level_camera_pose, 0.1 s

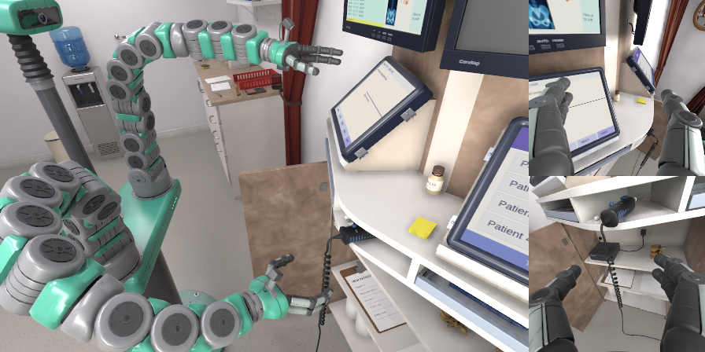R 49 565 427, 75 27 60, 59 11 -80, 103, tips 0 -60 146, 12 59 147, -12 59 147. L 137 177 754, 83 16 -53, -54 0 -84, 126, tips 0 73 146, 12 -72 147, -12 -72 147. Camera 878, -4 55 83, 100 8 0
R512641357575527560559511420103t500500500i500500500m500500500 L534544438583516447446500416126t500500500i500500500m500500500

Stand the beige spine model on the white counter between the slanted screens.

R523650354579532553554506416103t500499500 L533545439583517447446500416126t500502500i500499500m500498500
